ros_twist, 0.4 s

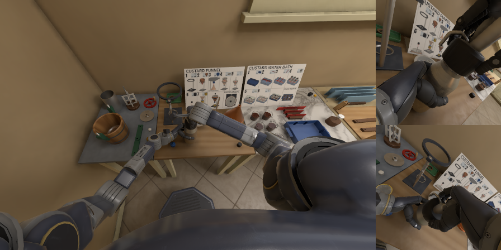R 475 -117 210, -1 0 -100, 100 -10 -1, 61, tips 16 9 125, 22 86 126, 4 86 125, -13 77 121, -27 80 109. L 471 -131 94, -29 -89 -35, -95 31 0, 65, tips 15 -7 124, 22 -85 125, 4 -88 125, -12 -90 121, -28 -90 109. Base. Head -13 57. Camera 101 -16 768, 53 -12 -84, -22 -98 0

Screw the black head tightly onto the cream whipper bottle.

right_twist: {linear: {x: -0.001, y: 0.002, z: -0.001}, angular: {x: 0.00, y: 0.00, z: -0.69}}
right_gripper: {position: 0.068}
right_thumb: {thumb_x: -0.006, thumb_y: -0.115, thumb_z: 0.031}
right_index: {index_x: 0.005, index_y: 0.076, index_z: 0.010}
right_middle: {middle_x: 0.000, middle_y: 0.050, middle_z: 0.007}
right_ring: {ring_x: -0.001, ring_y: 0.020, ring_z: 0.001}
right_little: {little_x: 0.000, little_y: 0.011, little_z: 0.000}
left_twist: {linear: {x: 0.000, y: 0.001, z: 0.000}, angular: {x: 0.00, y: 0.00, z: 0.00}}
left_gripper: {position: 0.050}
left_thumb: {thumb_x: 0.000, thumb_y: 0.000, thumb_z: 0.000}
left_index: {index_x: 0.000, index_y: 0.000, index_z: 0.000}
left_middle: {middle_x: 0.000, middle_y: 0.000, middle_z: 0.000}
left_ring: {ring_x: 0.000, ring_y: 0.000, ring_z: 0.000}
left_little: {little_x: 0.000, little_y: 0.000, little_z: 0.000}
cmd_vel: {linear: {x: 0.000, y: 0.000}, angular: {z: 0.000}}
head: {pan: 0.00, tilt: 0.00}
